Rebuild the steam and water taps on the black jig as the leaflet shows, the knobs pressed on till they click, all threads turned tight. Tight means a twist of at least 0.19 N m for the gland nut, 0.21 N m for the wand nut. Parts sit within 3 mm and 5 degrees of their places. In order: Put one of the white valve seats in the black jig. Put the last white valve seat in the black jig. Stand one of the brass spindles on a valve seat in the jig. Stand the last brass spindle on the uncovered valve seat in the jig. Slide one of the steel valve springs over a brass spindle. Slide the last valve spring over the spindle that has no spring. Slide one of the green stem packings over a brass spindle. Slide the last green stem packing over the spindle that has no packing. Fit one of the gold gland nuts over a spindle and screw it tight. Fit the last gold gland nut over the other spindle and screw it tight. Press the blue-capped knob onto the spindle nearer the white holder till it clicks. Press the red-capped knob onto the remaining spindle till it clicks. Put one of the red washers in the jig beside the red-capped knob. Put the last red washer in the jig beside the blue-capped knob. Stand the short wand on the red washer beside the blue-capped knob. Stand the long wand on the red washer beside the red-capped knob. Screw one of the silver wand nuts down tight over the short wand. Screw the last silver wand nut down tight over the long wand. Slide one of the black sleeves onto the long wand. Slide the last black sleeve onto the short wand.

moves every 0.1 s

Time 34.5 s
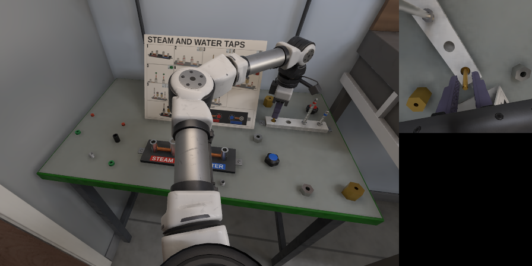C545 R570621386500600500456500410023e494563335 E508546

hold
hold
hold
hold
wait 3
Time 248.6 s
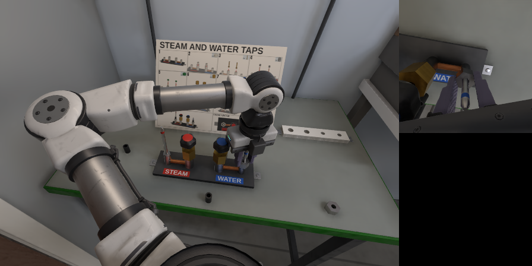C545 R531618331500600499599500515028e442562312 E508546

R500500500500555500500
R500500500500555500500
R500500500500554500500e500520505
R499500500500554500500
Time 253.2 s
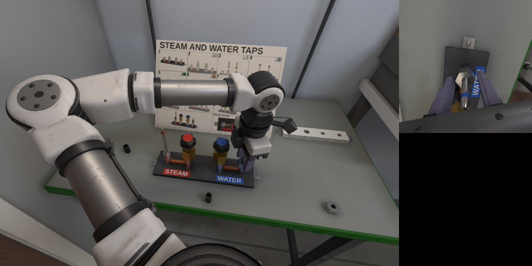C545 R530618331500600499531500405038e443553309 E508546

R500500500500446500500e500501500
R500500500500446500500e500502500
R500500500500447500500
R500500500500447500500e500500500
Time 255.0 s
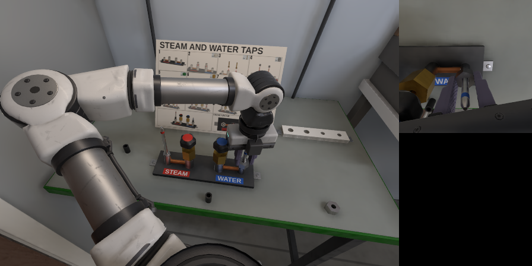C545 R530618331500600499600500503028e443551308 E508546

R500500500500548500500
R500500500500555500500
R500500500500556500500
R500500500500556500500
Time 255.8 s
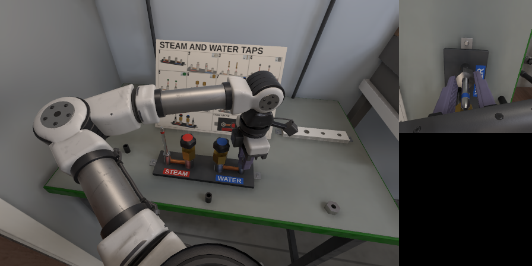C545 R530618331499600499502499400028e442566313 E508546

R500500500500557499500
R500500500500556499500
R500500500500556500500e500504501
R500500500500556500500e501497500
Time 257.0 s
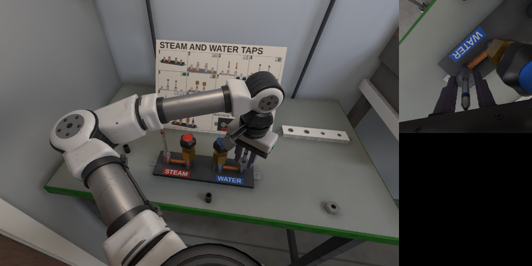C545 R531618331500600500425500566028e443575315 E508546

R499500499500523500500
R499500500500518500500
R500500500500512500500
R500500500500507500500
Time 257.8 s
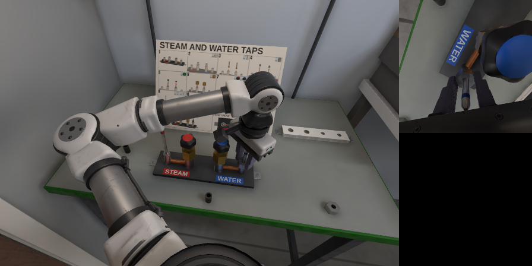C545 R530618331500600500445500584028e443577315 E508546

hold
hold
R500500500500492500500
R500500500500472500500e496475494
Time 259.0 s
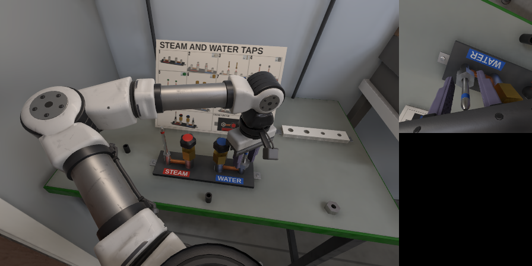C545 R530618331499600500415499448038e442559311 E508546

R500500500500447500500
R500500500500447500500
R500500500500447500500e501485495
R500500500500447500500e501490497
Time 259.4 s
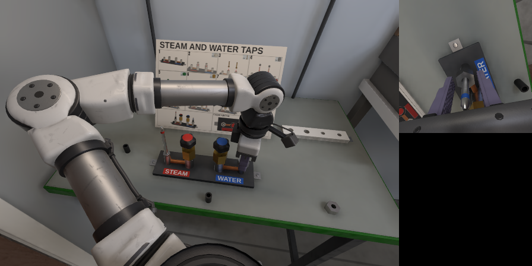C545 R530618331500600500477499403038e443552309 E508546

R500500500500447500500e499504501
R500500500500447500500e499503501
R500500500500455500500
R500499500500475500500
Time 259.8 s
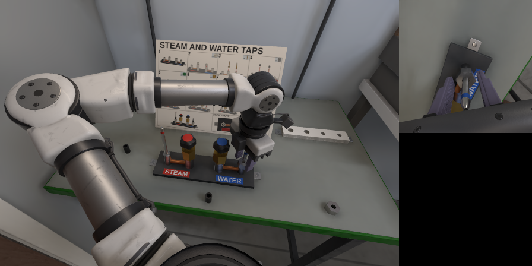C545 R530618331499600499548500412038e443552309 E508546

R500500499500492500500
R500500500
hold
R500502500
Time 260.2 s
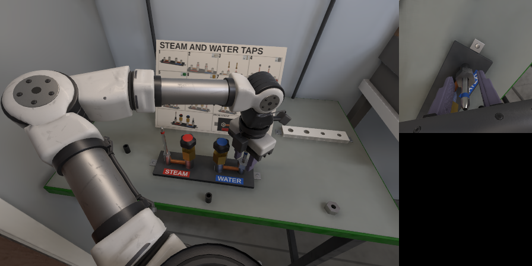C545 R530618331499600499555500416038e443551309 E508546

R500506500
R500508500500500500462
R500505500
hold
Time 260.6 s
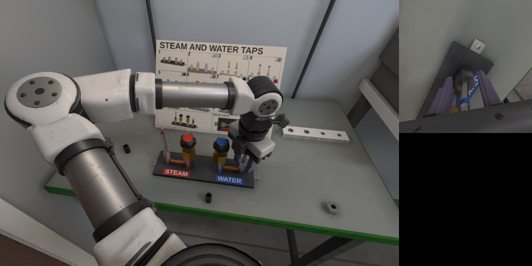C545 R530621331499600499555500416038e443552309 E508546

hold
hold
hold
R500500500500502500500
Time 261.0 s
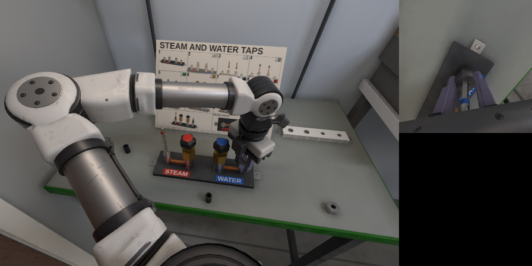C545 R530621331499600499554500416028e443552309 E508546

R500500500500507500500
R500500500500512500500
R500500500500515500500
R500500500500515500500
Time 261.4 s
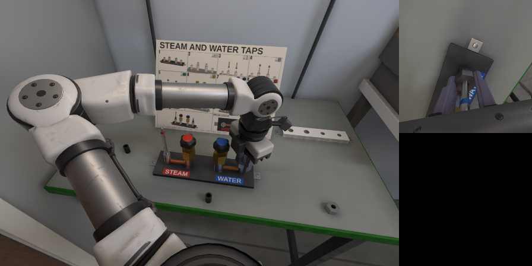C545 R530621331499600499542500409028e443553309 E508546

R500500500500515500500
R501500500500515500500
R501500500500514500500
R500500500500514499500
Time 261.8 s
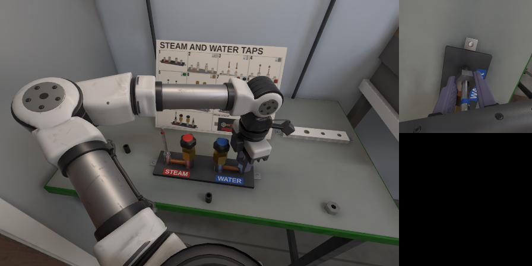C545 R530621331499600499526500403029e443554310 E508546

R500500500500513499500
R500500500500513500500
R500500500500513500500
R500500500500512500500
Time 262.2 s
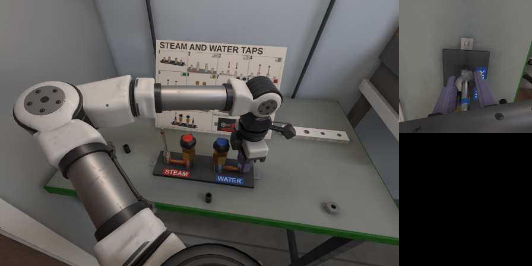C545 R530621331500600499511499401029e442556310 E508546

R500500500500512500500
R500500500500511500500
R500500500500511500500
R500500500500511500500
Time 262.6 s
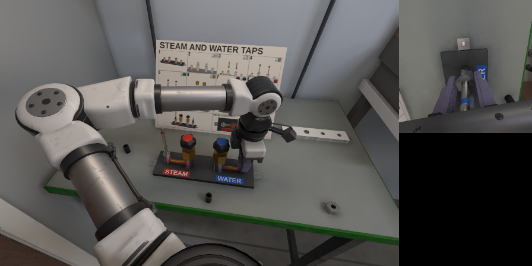C545 R530621331500600499499499400029e442557311 E508546

R500500500500510500500
R500500500500509500500
hold
hold
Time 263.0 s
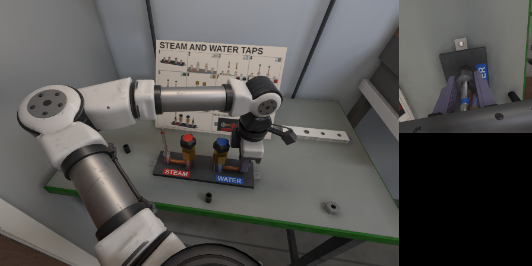C545 R530621331500600499491499400029e442558311 E508546

R500500500500497500500
R500500500500493500510
R500500500500494500509
R500500500500497500500
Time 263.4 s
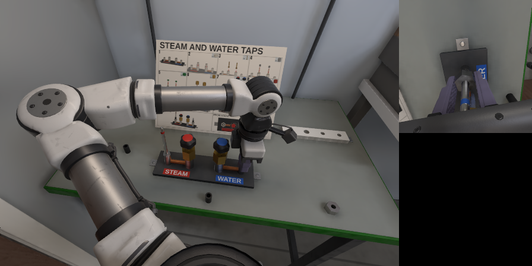C545 R530621331500600499496499400037e442558311 E508546

hold
R500498500
R500488500
R500476500
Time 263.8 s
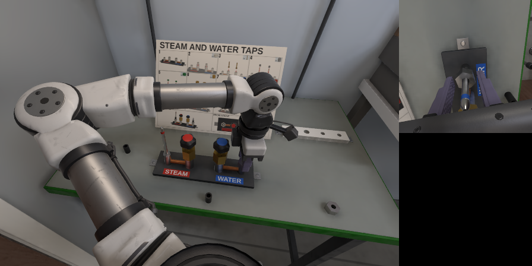C545 R530617331500600499497499400038e442557310 E508546

R500462500
R502454499500500500506
R512458494500499499500
R524470488500497497500
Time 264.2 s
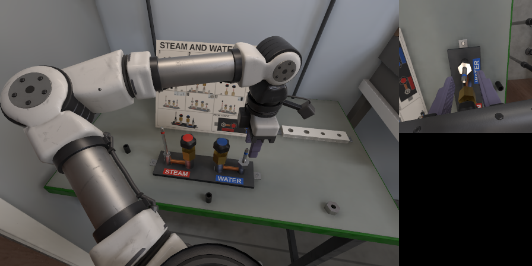C545 R534600329501600500498500400039e444549309 E508546

R536489482500494492500e514506515
R545505478500491488500e516522523
R548514476500491487500
R549517476501491488500
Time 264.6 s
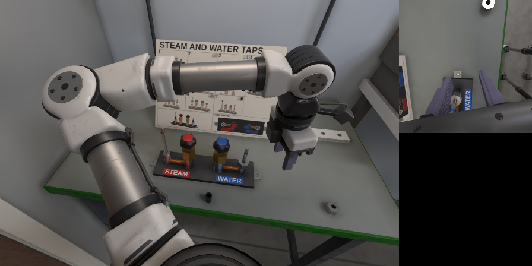C546 R552602320517599501511500401044e451553316 E508546

R548518476501491488500
R548518477502492488500
R548518478502491488500
R547520478503491488500
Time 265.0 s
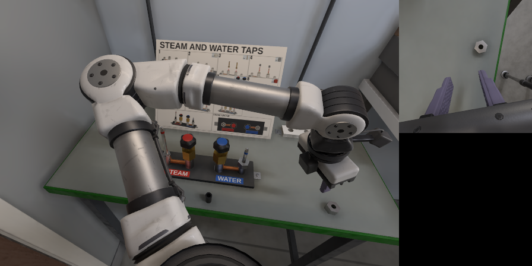C545 R573609310532594507524499403044e463552323 E508546

R543523479503492489500e537498515
R537525483503494491500e537502515
R524525489502496495500
R511522494
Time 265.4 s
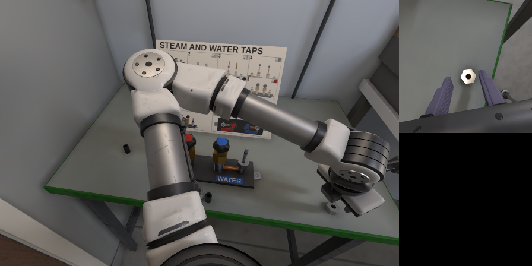C545 R586620303540591513531500405044e478552329 E508546

R503513498
R500505500
hold
hold
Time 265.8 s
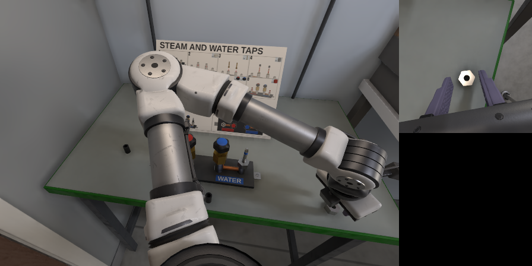C545 R586622303541590513531500405044e480553330 E508546

R501502500500495500500
R501504500500488500500
R500506501500481500500e514509507
R499507501500477500500e521514508
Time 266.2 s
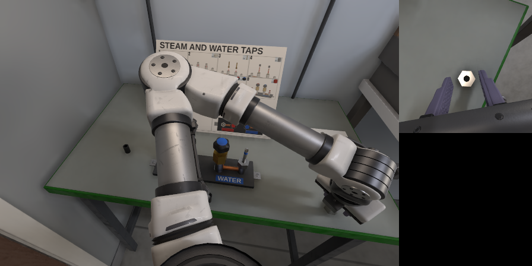C545 R586624303537590521550500413044e484553331 E508546

R499508501500477500500
R500508500500480500500
R500512499500487500500
R500516500500495500476
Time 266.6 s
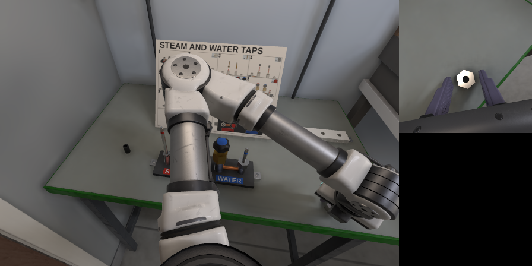C545 R586629303531590530570500428044e492555333 E508546

R500511500
R500504499
hold
hold
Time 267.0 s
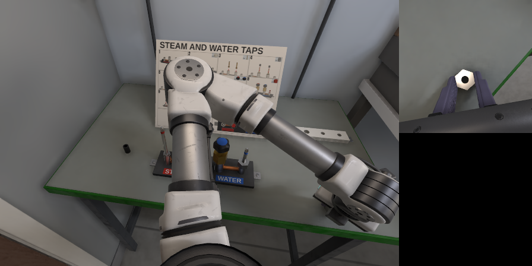C545 R586630303531590530569500428028e493557333 E508546

hold
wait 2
R498488502
R494476504
R484468510500503500500
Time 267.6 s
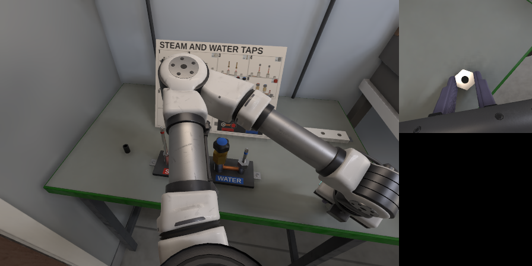C545 R585626304531590530569500428028e490554332 E508546

R473466517500507500500
R465468522500509500500
R462471524500510500500
R460474525500511500500
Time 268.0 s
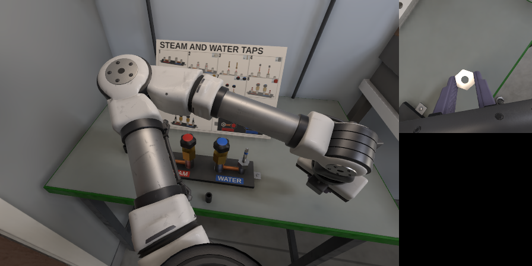C545 R572612312534590525560500420028e465553325 E508546

R459475525500511500500
R459475525500511500500
R460475525501510500500
R459476525501510501500
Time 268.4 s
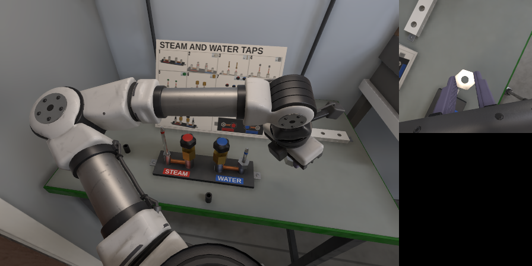C545 R554601323539590520547499412028e442561311 E508546

R457477524500511501500e470522475
R455478521500511500500e474525476
R454480519500511500500
R452482516500511501500
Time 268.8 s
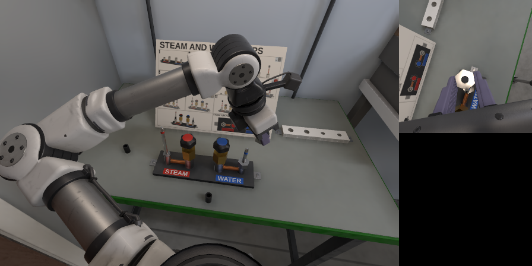C545 R535591332542590513532499405028e430571301 E508546

R450484513500511501500
R449486510500511501500
R447488508500512501500
R447490505500512501500
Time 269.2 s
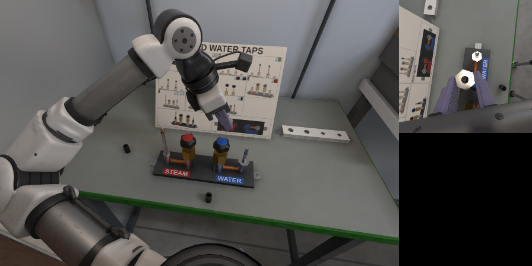C545 R513585337543590506515499401028e423578291 E508546

R446491504500512501500e486498472
R446492503500512501500e485479464
R446493503500512501500e487471462
R448498503500512501500e491473466
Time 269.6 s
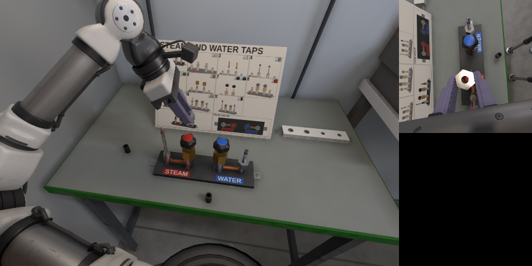C545 R490581339544590499498500400028e417573277 E508546

R452504503500511500500e494480472
R468512502e496489480
R485517501500502501500e497499488
R496513500e498503494
